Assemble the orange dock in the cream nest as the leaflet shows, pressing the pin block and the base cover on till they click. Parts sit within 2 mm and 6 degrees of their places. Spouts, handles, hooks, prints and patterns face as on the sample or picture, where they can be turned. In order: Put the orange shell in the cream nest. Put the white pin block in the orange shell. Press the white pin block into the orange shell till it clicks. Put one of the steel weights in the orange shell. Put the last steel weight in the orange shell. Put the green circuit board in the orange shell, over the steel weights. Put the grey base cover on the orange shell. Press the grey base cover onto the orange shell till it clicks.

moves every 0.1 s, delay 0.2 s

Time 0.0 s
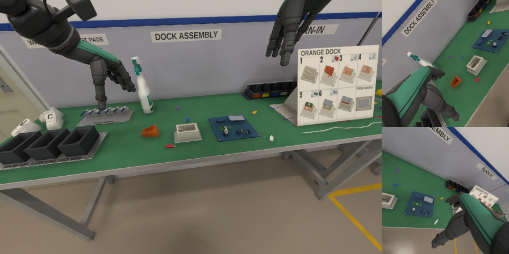C537 R551511339500600500526500597096t515488623i521606624m504606625r487607622l472604602e597504261 L449533336500600500474499403096t515512623i521394624m504394625r488393622l472396602e380532278 E514530

hold
B501498504
B505495515
B511489531
B518484546
B523479559
B527476569
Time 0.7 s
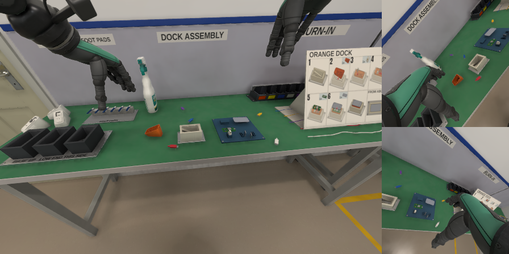C537 R551511339500600501526499597096t515488623i521606624m504606625r487607622l472604602e598504260 L449533336500600500474500403096t515512623i521394624m504394625r488393622l472396602e381532280 E514530

B529474576
B530473579
B530474579
B528475575
B526477568
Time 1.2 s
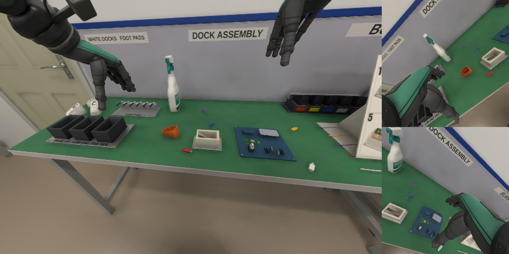C537 R551511339499600500526500597096t515488623i521606624m504606625r487607622l472604602e597504257 L449533336500600500474500403096t515512623i521394624m504394625r488393622l472396602e380532280 E514530

L499500500 B521480557
R499499499 B517485544
B510490529
hold
hold
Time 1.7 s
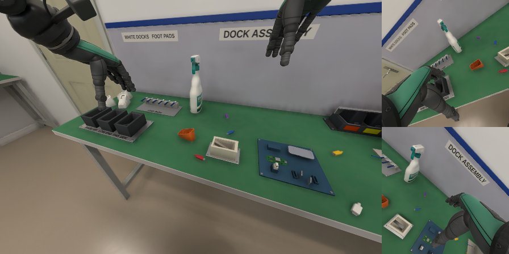C537 R551512339499600500526500597096t515488623i521606624m504606625r487607622l472604602e597503259 L449533336500600499474499403096t515512623i521394624m504394625r488393622l472396602e380532278 E514530

hold
hold
hold
hold
E491501
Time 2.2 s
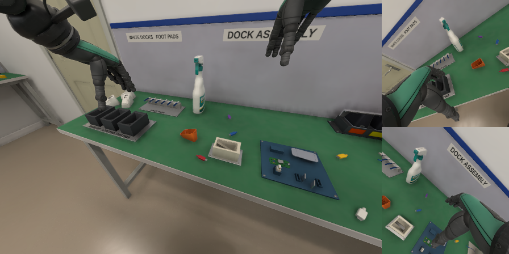C537 R551511339500600501526500597096t515488623i521606624m504606625r487607622l472604602e598504261 L449533336500600500474500403096t515512623i521394624m504394625r488393622l472396602e381532278 E514530

E467503
E435506
E408509
E401510
E416508
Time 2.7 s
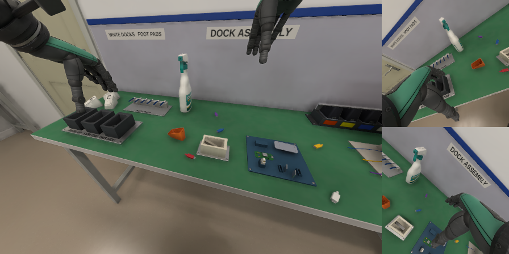C538 R535511346499600500512500599096t515488623i521606624m504606625r487607622l472604602e592503275 L434533329500600500488499401096t515512623i521394624m504394625r488393622l472396602e375532261 E506531

hold
hold
hold
hold
hold
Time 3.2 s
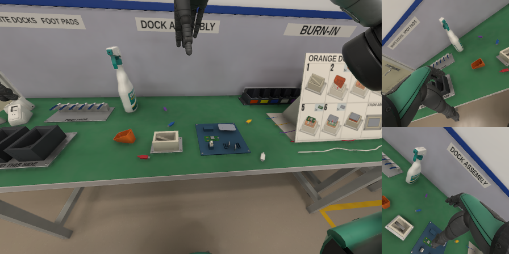C540 R495511352499600500479500598096t515488623i521606624m504606625r487607622l472604602e572503304 L405533302500600499521499402096t515512623i521394624m504394625r488393622l472396602e372531219 E487533

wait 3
Li501500500r500505501
Lm501500500r500528499l501515506
Li502500500m502500500r501560478l505546502
Lr502560452l507564478
Lr503536447l506549454
Lr502509465l503521458
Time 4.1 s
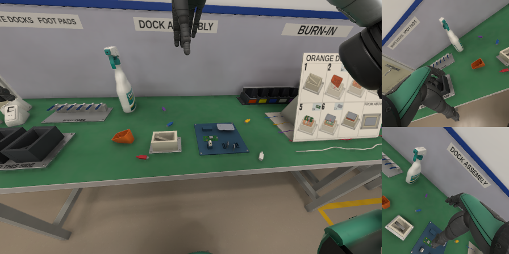C540 R494511352499600500478500598096t515488623i521606624m504606625r487607622l472604602e572503304 L405533302500600499522499402096t515512623i522394624m505394625r486424620l473413609e372531219 E486533

Li501500500l500502477
Ll500499493
Lr500500499l500499497
Ri498500500m500487500r500495501 Lr500500499l501500498
Ri496500500m500461491r500472499l501485506 Ll501499499
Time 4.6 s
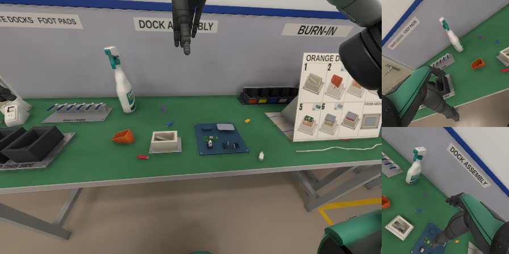C540 R494511352499600500478500598096t515488623i521606624m504606625r487607622l472604602e572503304 L405533302500600499522499402096t515512623i524395624m506394625r490460567l478462561e372531219 E486533

Ri495500500m501443468r501440477l505454502
Rm502452453r502440452l507436478
Ri498500500m502475459r504464447l506451454
Rl504479458
Rm501499492r500500487l501499476
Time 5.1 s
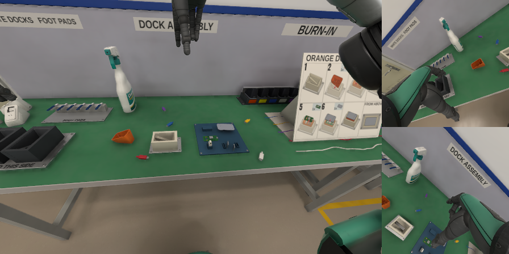C540 R494511352499600500478500598072t515488623i516604624m505546588r490542589l477547596e572503304 L405533302500600499522499402096t515512623i524395624m506394625r490460566l479461560e372531219 E486533

Rm500500498r500501497
Rr500500499l500501497
R499500499499500501500l501500498
R496501497498499503500
R493503494497499506500e504500499
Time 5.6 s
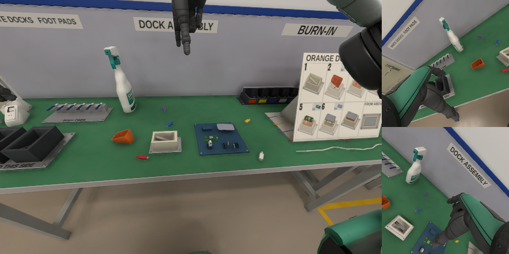C540 R494511352499600500478500598072t515488623i516605624m506543574r490540566l478539561e572503304 L405533302500600499522499402096t515512623i524395624m506394625r490460566l479461560e372531219 E486533

R490504490495499508500e506500498
R487505487493499511500e507498497
R484505483491498514500e509500497
R481504480488499517500e511500496
R479504475485499519500e512501496
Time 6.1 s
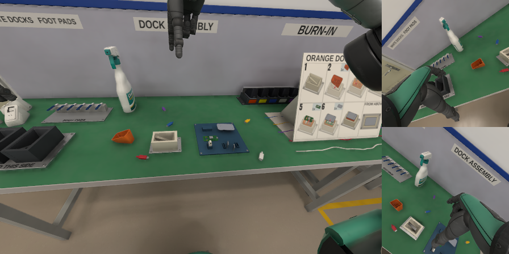C540 R489513347486599492476504597072t515488623i516605624m506543574r490540566l479539559e574503303 L405533302500600499522499402096t515512623i524395624m506394625r490460566l479461560e372531219 E486533

R478501472481500521500e513500495
R478498468478502523500e515500494
R479493466474504525500e517501493
R479488465469506527500e517502493
R481482466465507528500e519504492
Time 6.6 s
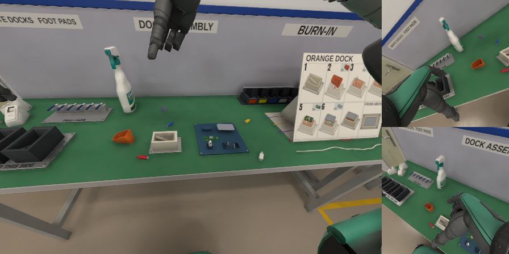C540 R477513333453581466472523593072t515488623i516605624m506543574r490540566l479539559e580503301 L405533302500600499522499402096t515512623i524395624m506394625r490460566l479461560e372532219 E486533

R484475469460510528500e519505492
R489469475456512528500e521505490
R494465483451514528500e521505489
R499462494448516528500e521506489
R505462506444518528500e521507488
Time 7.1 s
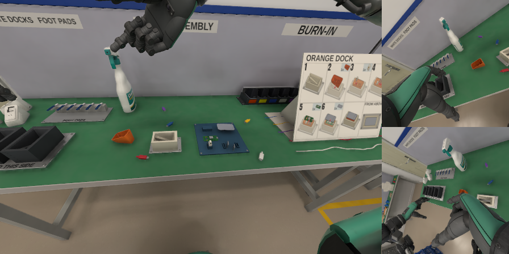C540 R467499317420517443464562570072t515488623i516605624m506543574r490540566l479539559e588504297 L405533302500600499522499402096t515512623i524395624m506394625r490460566l479461560e372531218 E486533

R512462518440518528500e521508488
R520464528437518528500e521511488
R527468536435518529500e520512488
R534480541433518529500
R539495544432517528500
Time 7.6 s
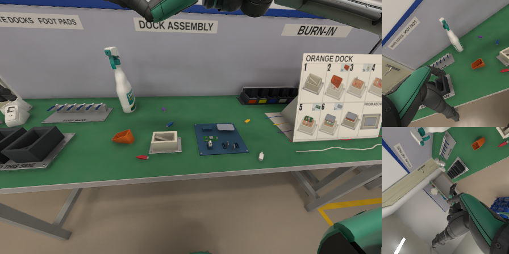C540 R473477326421438496438578508072t515488623i516605624m506543574r490540566l479539559e599507291 L405533302500600499522499402096t515512623i524395624m506394625r490460566l479461560e372531218 E486533

R541512544432516526500
R541529539433516524500
R540543530434516523500e516514486
R538556519435516521500e516516486
R535564508437516518500
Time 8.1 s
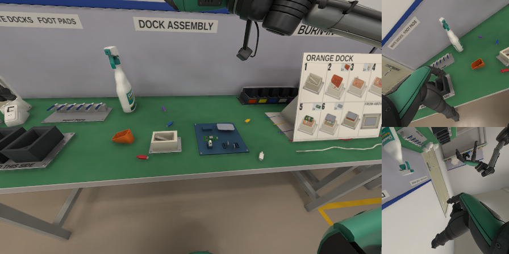C540 R494482350463460584407520468072t515488623i516605624m506543574r490540566l479539559e608514284 L405532302500600499522499402096t515512623i524395624m506394625r490460566l479461560e372531219 E486533

R531567496440516515500
R528568485444516513500
R525565475447516510500
R522560467450516508500
R520553461454515505500
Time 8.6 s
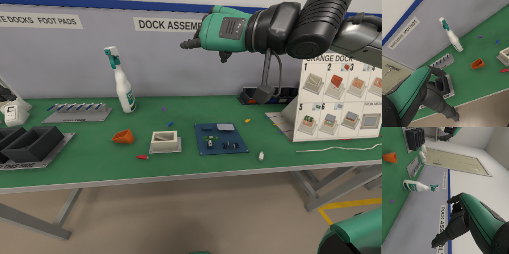C540 R511518350487548587405470503072t515488623i516605624m506543574r490540566l479539559e615521277 L405533302500600499522499402096t515512623i524395624m506394625r490460566l479461560e372531219 E486533

R518546458459513503500
R516539457463511501500
R514532459468510500500
R512525463472509498500
R510519468477507498500
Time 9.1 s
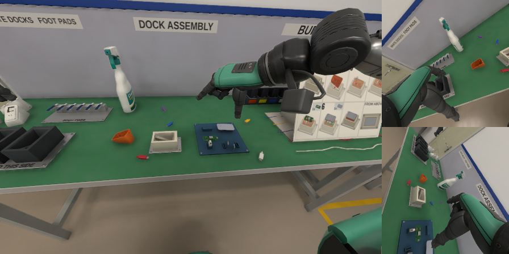C540 R520544328496594535413479544072t515488623i516605624m506543574r490540566l479539559e619526271 L405533302500600499522499402096t515512623i524395624m506394625r490460566l479461560e372531219 E486533

R508514474482505498500
R506510480487504498500
R504506486491502498500
R502503493495501499500
hold
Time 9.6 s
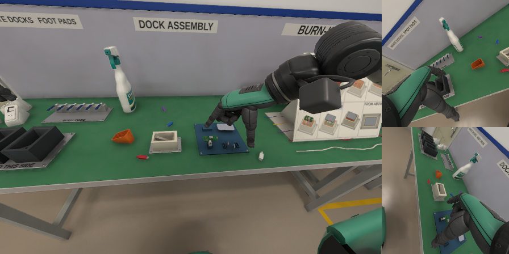C540 R525553312500600503418498557072t515488623i516605624m506543574r490540566l479539559e620529268 L405533302500600499522499402096t515512623i524395624m506394625r490460566l479461560e372531219 E486533

hold
hold
R499501507500496500500t500502501i500498501 L504504506500501498500t500498501i500505501m500502500
R498503515500491501500t500507501i499493501 L508510513501502496500t500493501i500511501m500508500
R497506523500486501500t500512501i499489501 L514518523501504494500t500489501i500514501m500512500
R496508528500484501500t500514501i500488501 L518524531501506492500t500488501i500512500m500512500
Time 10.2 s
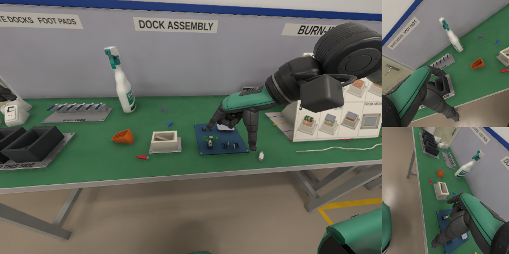C540 R525553312500600500417500556072t515488623i516605624m506543574r490540566l479539559e620529268 L405533303501600500522499402096t515512623i524396625m506394625r490460566l479461560e372532219 E486533

R496508530501482502500i500487493 L522529537501507490500t500487500i500511500m500512500
R496508531501482502500i500487487 L523530540502507489500t500488500i500504500m500512500
R496510530501482502500t500501497i501488483 L525531540502507489500t500495500i500505500m500505500
R496514529500482501500t500504493i501490488e485495521 L525531540502508489500t500495500i500503500m500505500
R497521527500483501500t500510486i501490494e486496520 L524532539502508489500t500497500i500502500m500501500l500500499
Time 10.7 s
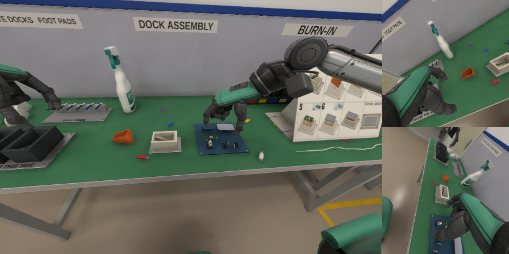C540 R523557325498600500405498531045t515504625i515584619m506543574r490540566l479539559e617527276 L415545317515599500512498401067t515494624i524414626m506412625r490460566l479461560e372536228 E486533

R497525525501485501500t500511484i501490499 L523532538502507490500t500489500i499504500m500505500r500500498l500500498
R498524518501489501500t501511487i502488500 L521535535502506491500t499500500i500501500m501500500r500501500l500501500
R498518511501493501500t501510493i501493500 L519536533502505491500t500494500i500504500m500504500r500500499l500500499
R500510505t501510498i500495500 L517537528502505492500t500504500i500499500m500499500r500500501l500500501
R500503501t501511500i500497500 L515536523502504493500t500502500i500499500
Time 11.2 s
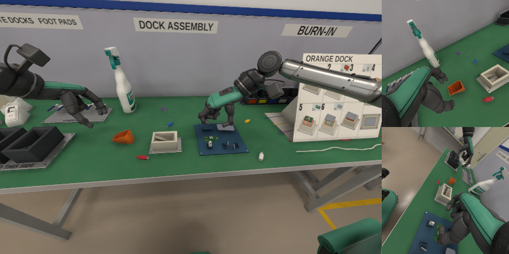C540 R522567338497600499400497505025t516516609i517568608m506543574r490540566l479539559e610527285 L428561336532595499499499400053t515486625i523418626m506418625r490460565l479461559e377545240 E486533

Rt501508500 L511530517502503495500m500499500
Ri500499500 L506522511501502497500
Rt500500499i501494498m500500499r500500499 L503511506
Rt500498500i500499500m500501500r500501500 L501504502
Rt500502500m500501500
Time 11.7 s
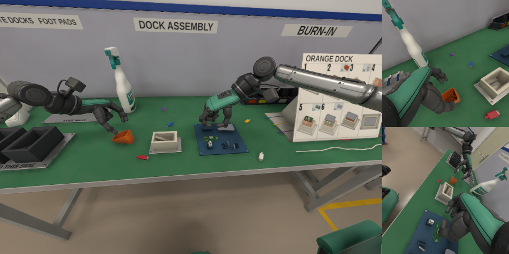C540 R522570339496600500400496502008t517530606i518563608m506543574r490540566l479539559e609527287 L435577347541591498492501400056t515489625i524418626m506417625r490460566l478461560e381554247 E486533

Rt501505499i501497499m500500499r500500499l500501499
Rt500501500i500501500m500499500r500499500l500501500
R500500500t500501500r500499500
Rm500500501r500500501l500500501
L500499499
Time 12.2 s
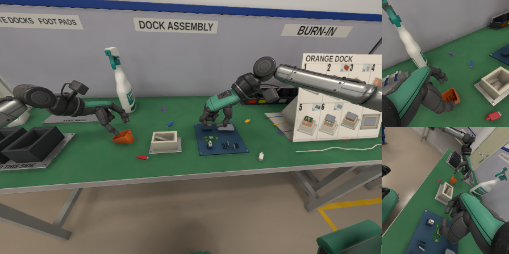C540 R522570339496600500400496502004t518532606i519559607m506544573r490540565l479539559e609527287 L435579347542591498492501400057t515489625i524418626m506417625r490460566l478461560e381554247 E486533

hold
hold
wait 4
L498505499e498498498
L496511498499500500500
L495515497
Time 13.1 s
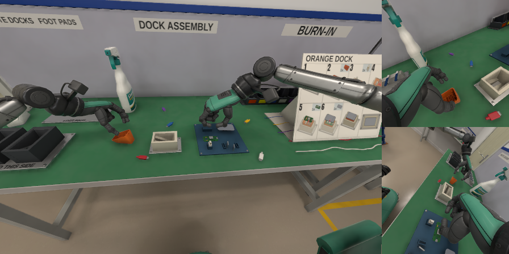C540 R522570339496600500400496502006t518532606i518562608m506543574r490540566l479539560e609527287 L435579347542591498492501400057t515489625i524418626m506417625r490460566l478461560e381554247 E486533

L496515498499501499500
L497514499
L499512499
L500511499
L500510500
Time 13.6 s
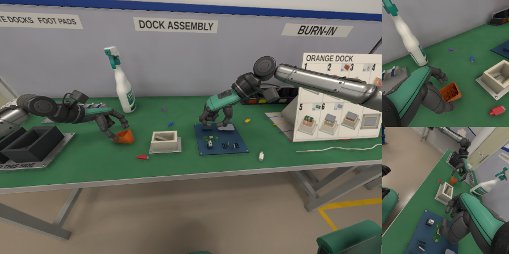C540 R522570339496600500400496502006t518532606i518562608m506543574r490540566l479539560e609527287 L433585346542591496491500400057t515489625i524418626m506417625r490460566l478461560e381555245 E486533

L499506500
hold
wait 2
Lt500495500i500505500m500505500
hold
Lt500495500i500505500m500505500
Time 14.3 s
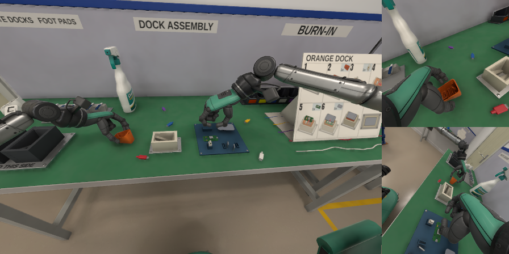C540 R522570339496600500400496502006t518532606i518562608m506543574r490540566l479539560e609527286 L433589346542591496491500400057t515489625i524418626m506417625r490460566l478461560e381556244 E486533

Lt500496500i500505500m500505500
Lt500496500i500505500m500505500
Lt500496500i500506500m500505500
Lt500496500i500506500m500505500
Lt500500499i500501500m500505500
